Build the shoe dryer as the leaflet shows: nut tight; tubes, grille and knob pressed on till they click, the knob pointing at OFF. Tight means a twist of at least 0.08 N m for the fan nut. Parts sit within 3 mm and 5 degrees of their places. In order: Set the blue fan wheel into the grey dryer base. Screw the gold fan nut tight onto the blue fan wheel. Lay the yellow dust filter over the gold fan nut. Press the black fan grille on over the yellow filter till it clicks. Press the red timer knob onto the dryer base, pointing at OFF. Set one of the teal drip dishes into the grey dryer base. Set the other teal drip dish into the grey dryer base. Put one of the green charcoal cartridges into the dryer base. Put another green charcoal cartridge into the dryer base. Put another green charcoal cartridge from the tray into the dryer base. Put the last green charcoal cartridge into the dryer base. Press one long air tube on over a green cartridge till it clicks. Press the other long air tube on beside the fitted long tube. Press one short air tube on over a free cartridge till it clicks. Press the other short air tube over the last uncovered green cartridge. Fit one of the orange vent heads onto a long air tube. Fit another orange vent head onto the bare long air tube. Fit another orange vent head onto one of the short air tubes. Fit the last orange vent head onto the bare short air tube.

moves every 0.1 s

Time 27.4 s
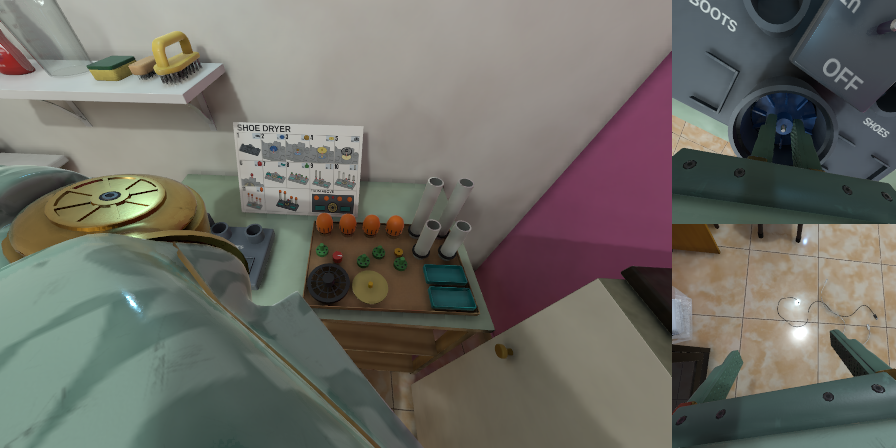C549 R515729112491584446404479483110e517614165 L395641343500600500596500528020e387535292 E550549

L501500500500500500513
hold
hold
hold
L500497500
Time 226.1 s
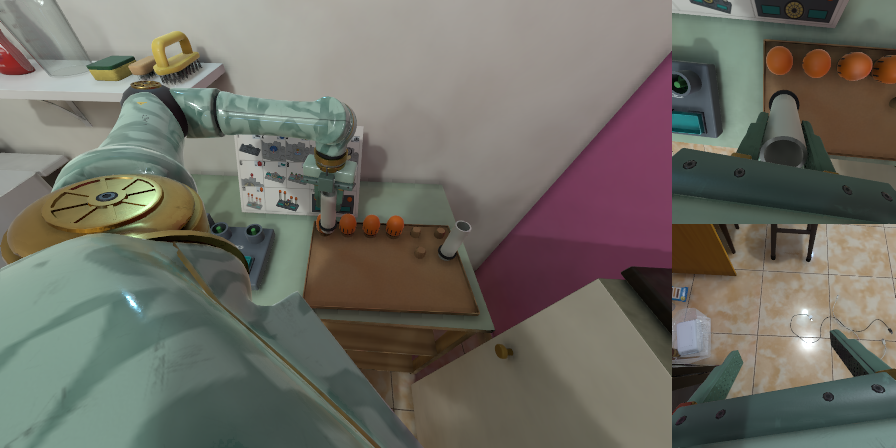C549 R525724099496580441403484485110e521614160 L495608359495600502598506481039e427545347 E550549

L444496505499493502500
L443497505500493502500
L443497505501493502500
L444498504500493501500
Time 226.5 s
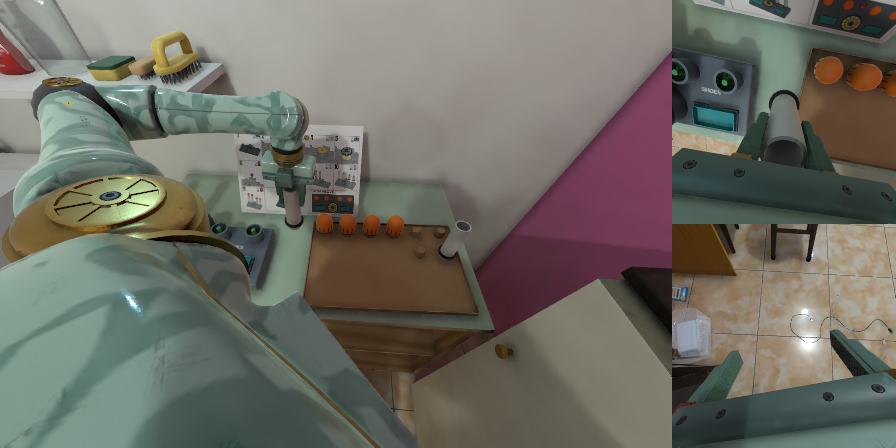C549 R525724099496580441403484485110e521614160 L472606361493600502599507491039e409541335 E550549

L445499504500492501500
L445500504500492502500e472493465
L444500505500493502500e477496466
L444500505500493502500e480496467
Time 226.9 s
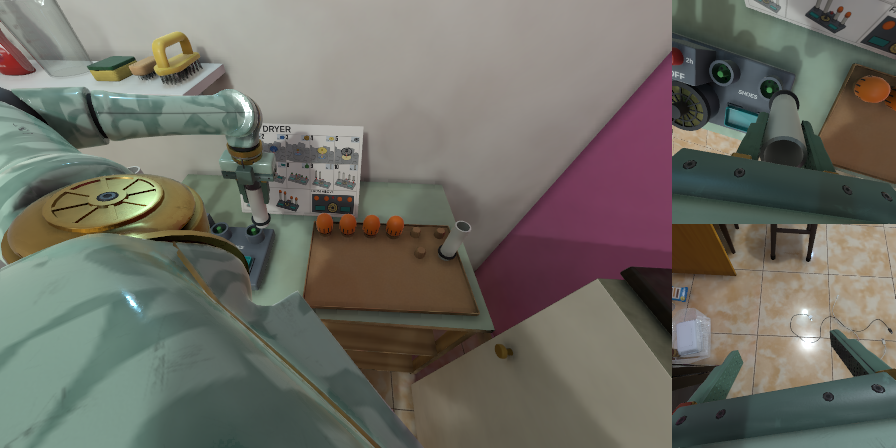C549 R525725099496580441403484485110e521614161 L449606363491600500600509502039e397537320 E550549

L445501504500493502500e483497469
L446502504500493502500e486498472
L448505505500493502500e489500476
L453509504500493501500e492502481
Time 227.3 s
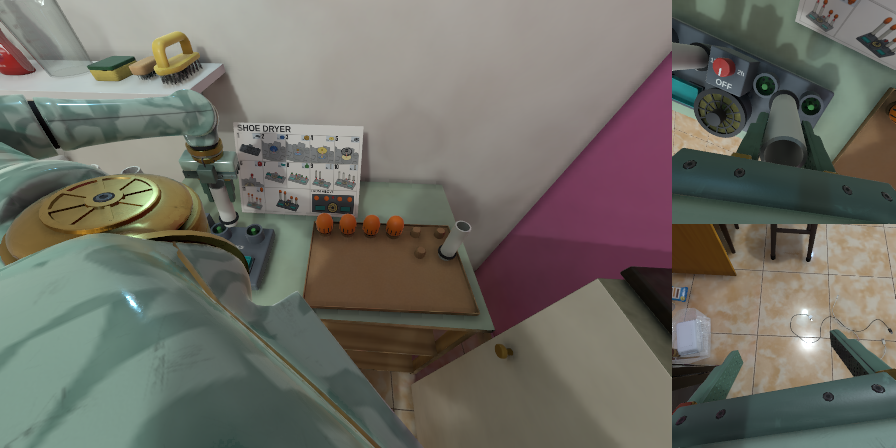C549 R525725099496580441403484485110e521614161 L426608365489599499599511512039e391536308 E550549

L467512503500496501500e495504488
L481512502501498501500e498505495
L493508501
hold
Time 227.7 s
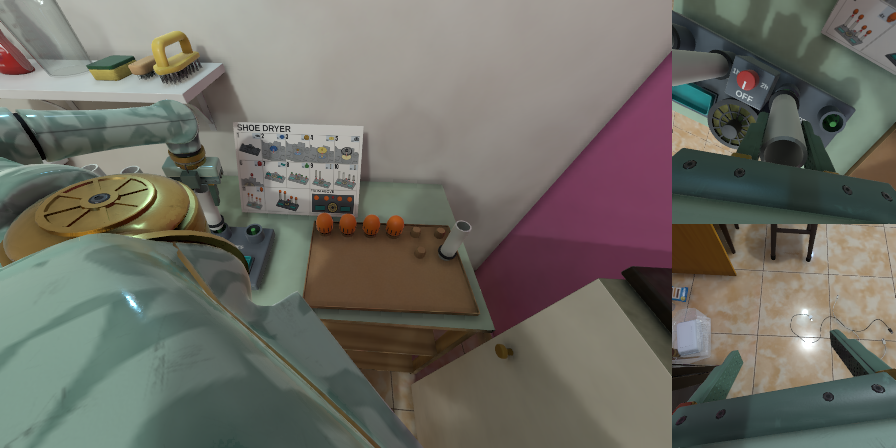C549 R525724099496580441403484485110e520614160 L416612366488599499598512516039e390538305 E550549

hold
hold
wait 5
L501501500499500500500
L501503501
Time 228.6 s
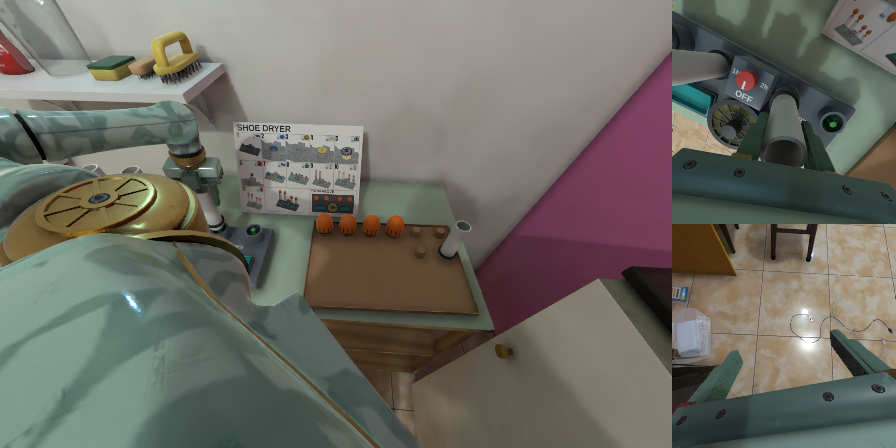C549 R525724099496580441403484485110e520614161 L416612366488599499598512516039e390538305 E550549

L501505501499499500500
L500505500
L500505500
L500505500
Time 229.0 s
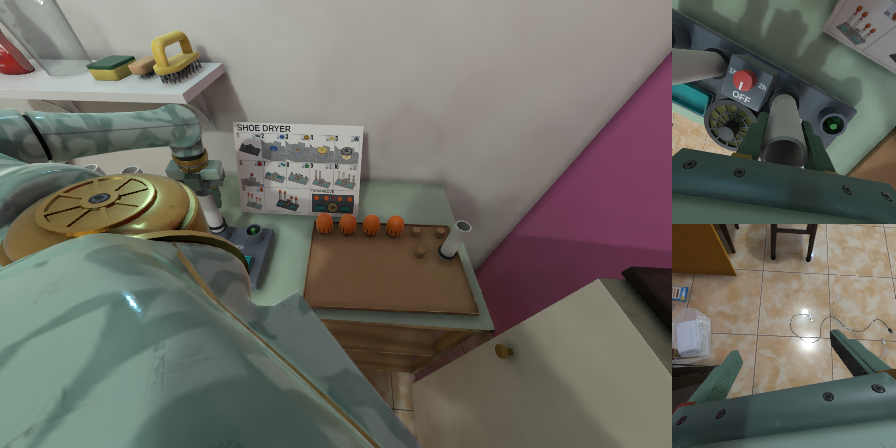C549 R525724099496580441403484485110e520614161 L416615366489599498598512517039e390538306 E550549

L500505500
L500504500
L501502500
L502503500
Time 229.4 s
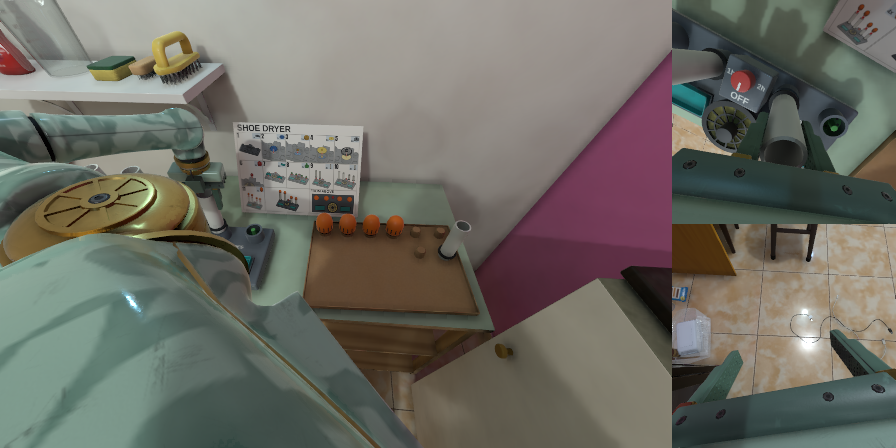C549 R525724100496580441403484485110e520614161 L416616366488599498598512517039e391539307 E550549

L503503501
L504503501
L504504501
L503501500500501497500
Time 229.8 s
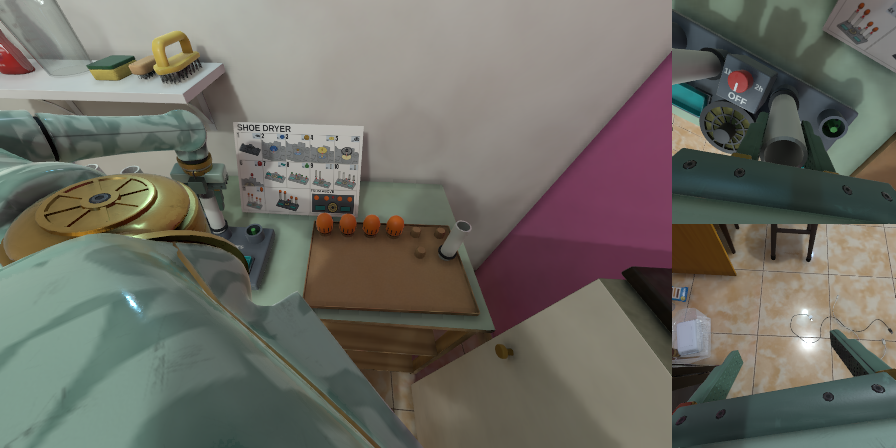C549 R525724099496580441403484485110e521614160 L417617366487599498598513517039e391539308 E550549

L501500500501501495500
L500501499501500494500
L499501499501500494500
L499501500501500494500
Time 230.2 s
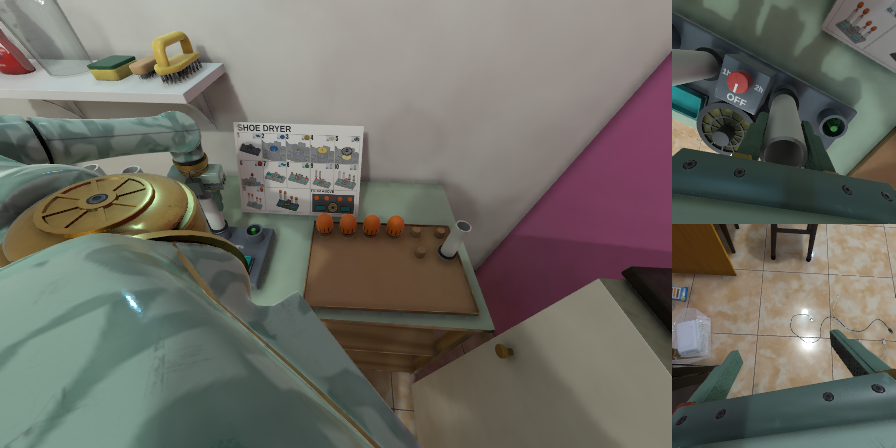C549 R525724099496580441403484485110e521614161 L416618366493600499598508516039e390540306 E550549

L498501500501500494500e496508490
L498501500501500495500
L498502499501500496500
L498503500
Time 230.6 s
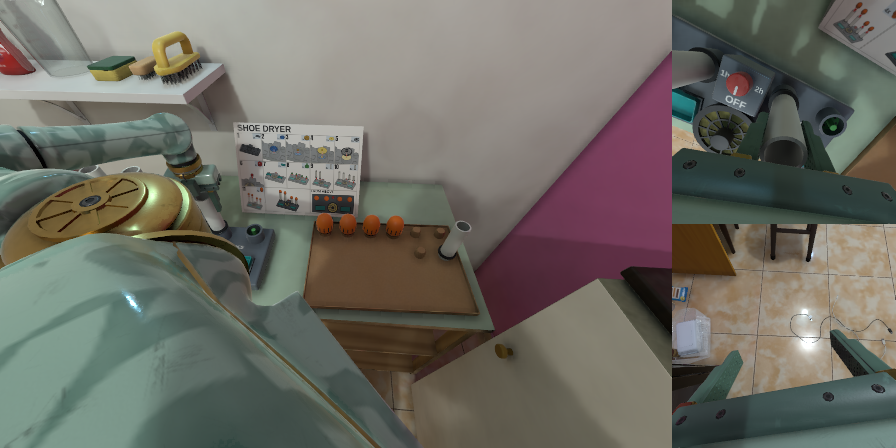C549 R525725099496580441403484485110e521614161 L415619366499600500599501516039e389542303 E550549

L499504500
L499505500500500499500
L500505500
L500507500
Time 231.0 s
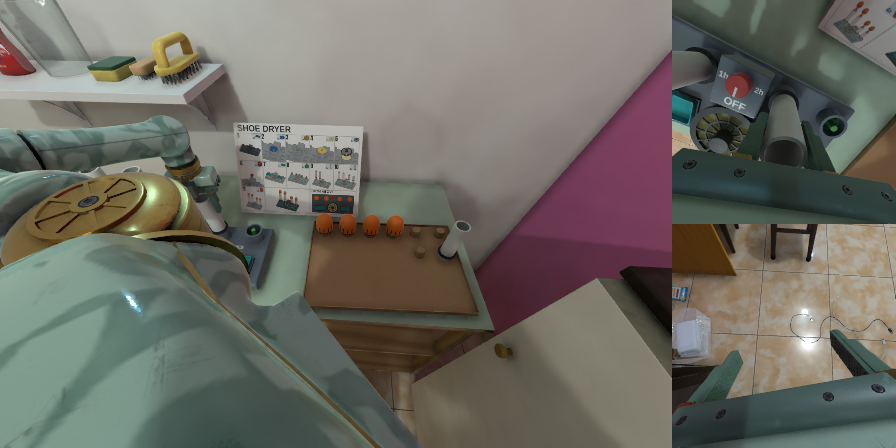C549 R525725100496580441403484485110e521614161 L415620366500600500599500516039e389543303 E550549

L500510500
L500512500
L500501501
hold
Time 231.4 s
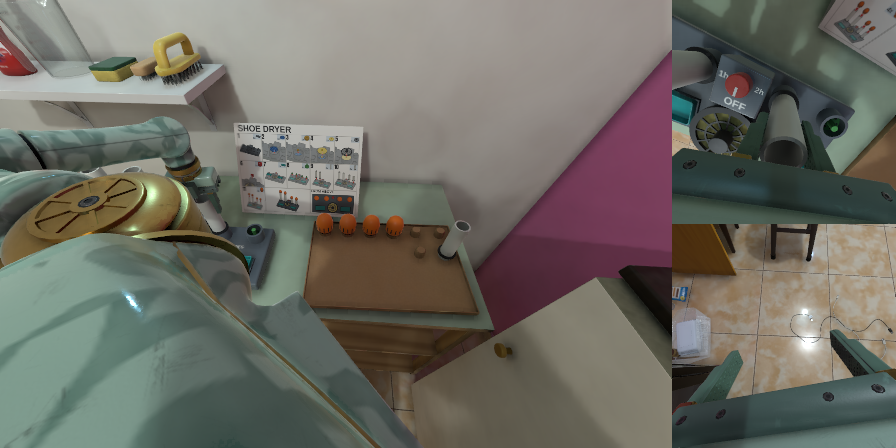C549 R525725100496580441403484485110e521614161 L415620366500600500599500516039e389543303 E550549

hold
hold
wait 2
L501499501
L501498501
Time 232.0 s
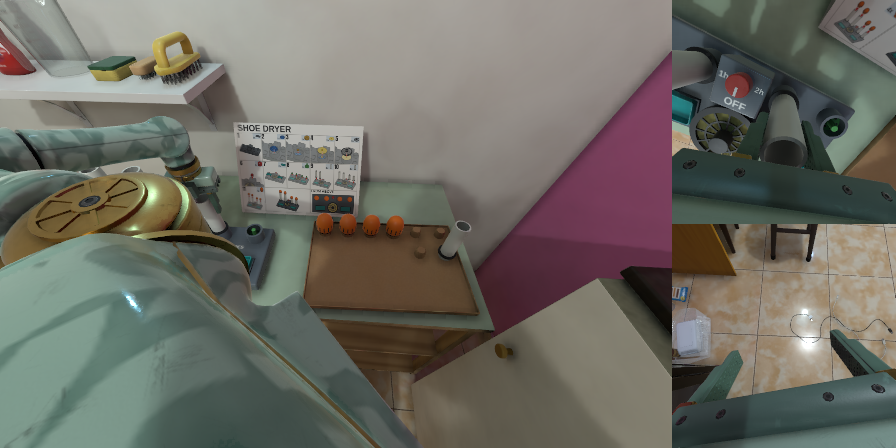C549 R525725100496580441403484485110e521614161 L415620366500600500599500516039e389542302 E550549

hold
hold
L500499500500500500500
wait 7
L500500500500500500517
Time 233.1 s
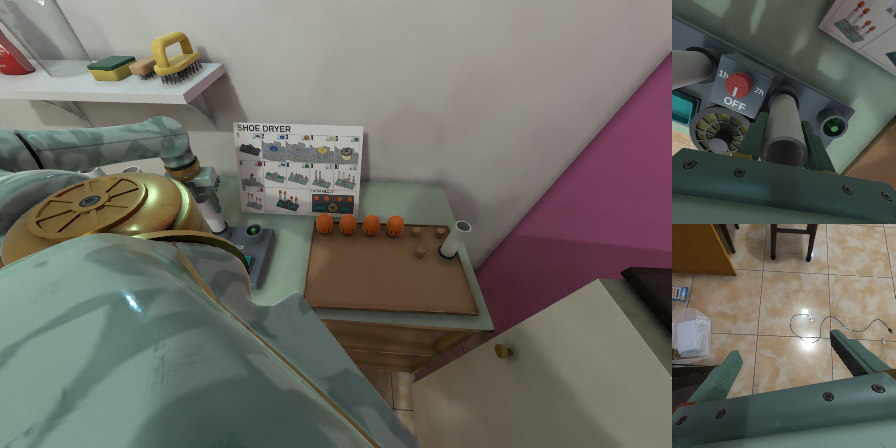C549 R525725099496580441403484485110e521614160 L415620365500600500599500516039e389542302 E550549

hold
hold
hold
L500497500
L501488500
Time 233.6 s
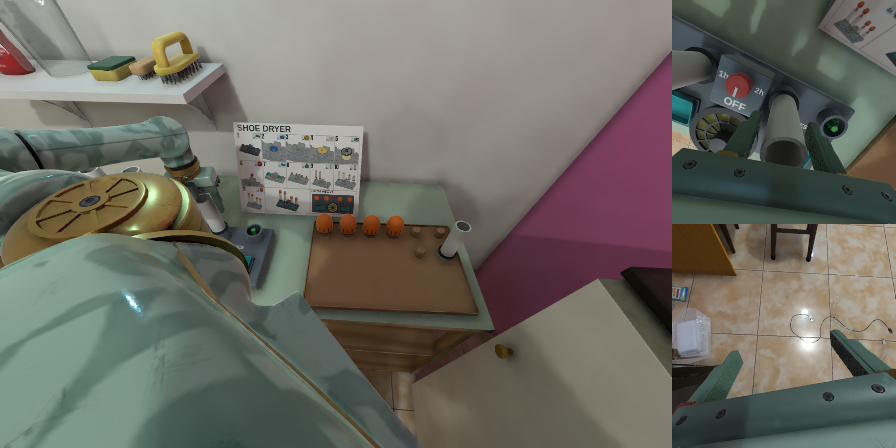C549 R525725099496580441403484485110e521614160 L415620366500600500599500516056e389542302 E550549

L501477500499500500500
L500467500e500488498
L503462500e500486497
L513463500500501500500e501486500
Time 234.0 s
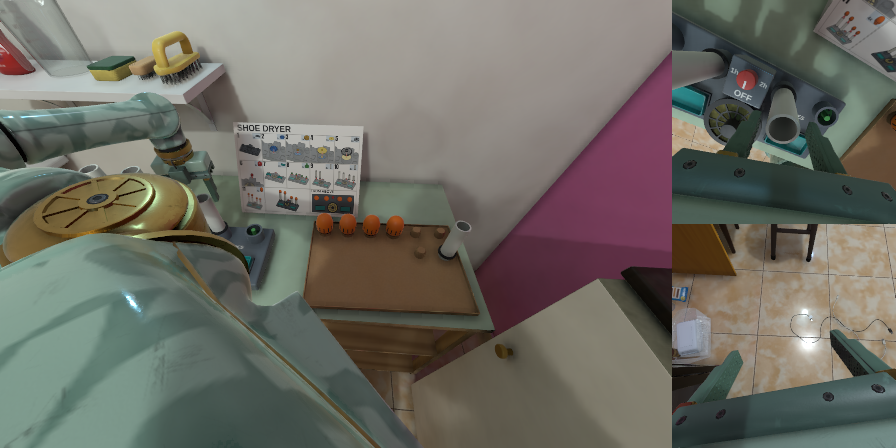C549 R525725099496580441403484485110e521614161 L415607366501600500599500516056e388537300 E550549

L525468498500502500500e503487506
L541482497500504500500e505491513
L552495496500506500500e509496523
L557502496499506500500e512500530
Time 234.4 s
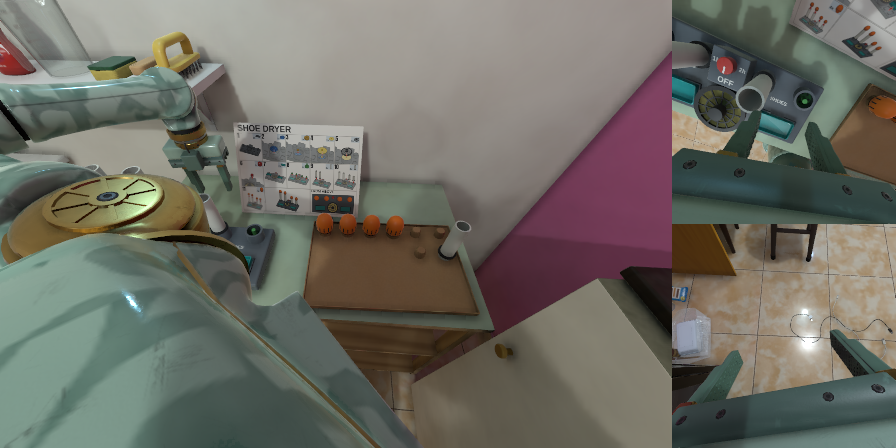C549 R525725099496580441403484485110e521614161 L430599365500600500599500511056e391533306 E550549

L557503496499506500500e514503533
L557504495500506500500
L556504495500506499500
L557504495500506499500
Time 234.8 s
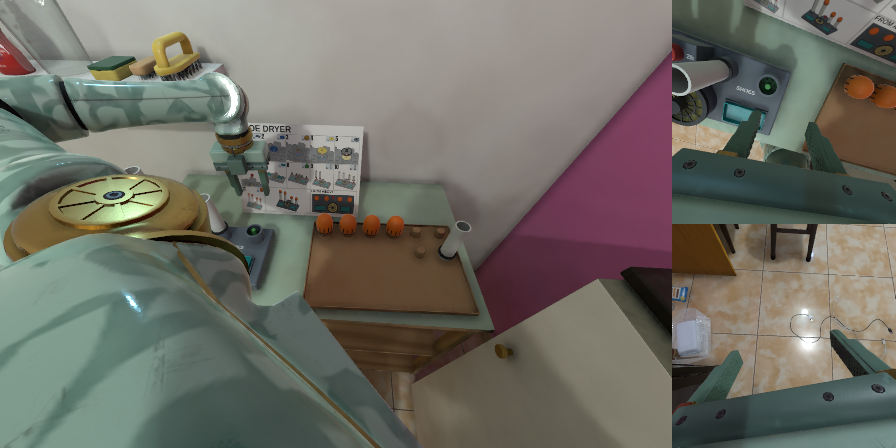C549 R525725099496580441403484485110e521614161 L454601363500600499600500502056e398535320 E550549

L557504496500506499500
L556504496500506500500
L556503496500505500500
L557503495500505499500
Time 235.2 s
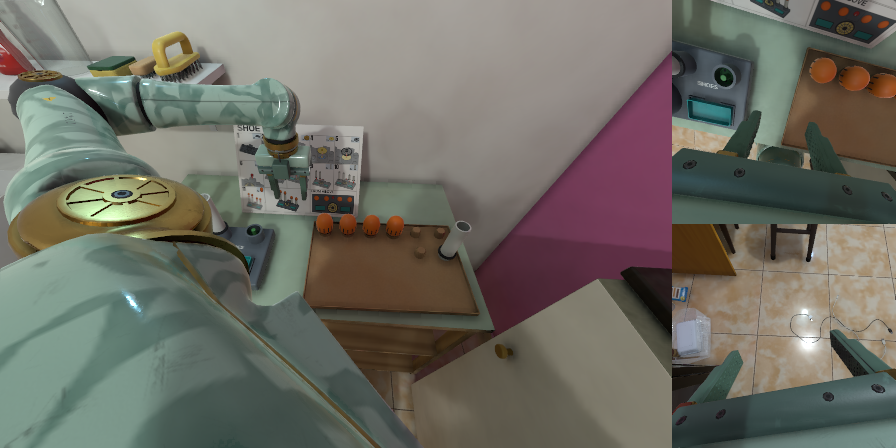C549 R525725099496580441403484485110e521614160 L478602361499600499600501494056e411540336 E550549

L557504495500506499500
L556504496500506500500
L556504496500506500503
L557503496501506499500e550513522
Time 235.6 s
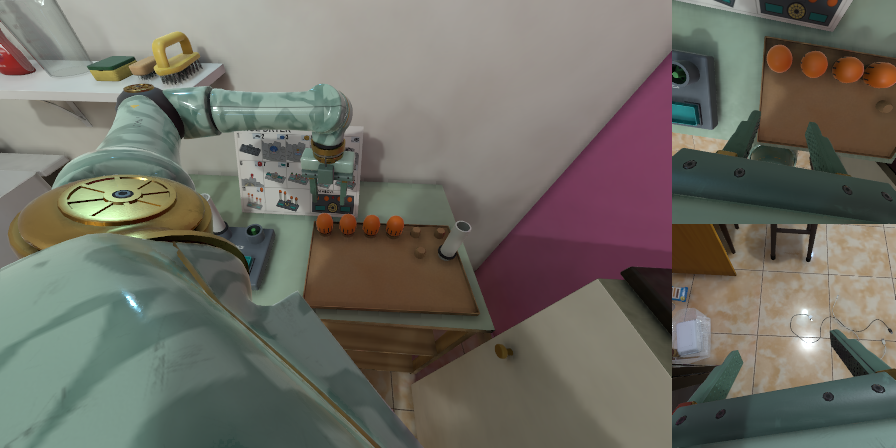C549 R525725099496580441403484485110e521614160 L501604359499600499599501486059e431548349 E550549

L556503496501506499500e552509518
L556503496500506499500
L556504495500506500500
L557504496501506500500
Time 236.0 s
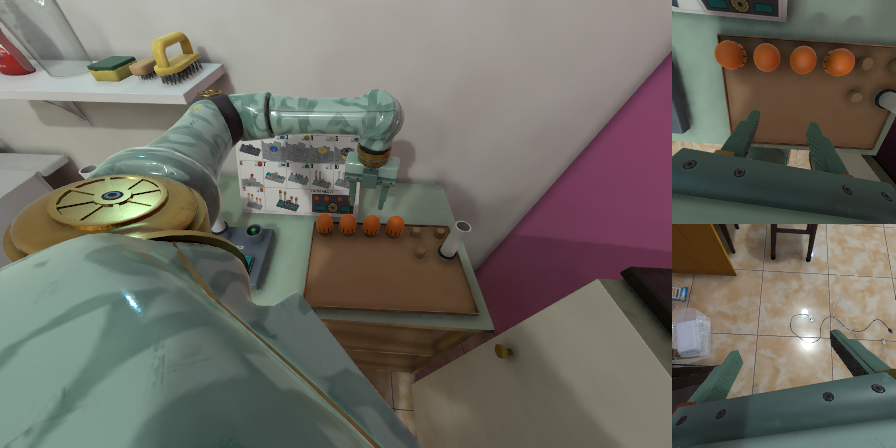C549 R525725099496580441403484485110e521614160 L525606357499600499597501477059e453552355 E550549

L557504496501506499500
L557503496500506499500
L556503497500506499500
L556504497501506499500
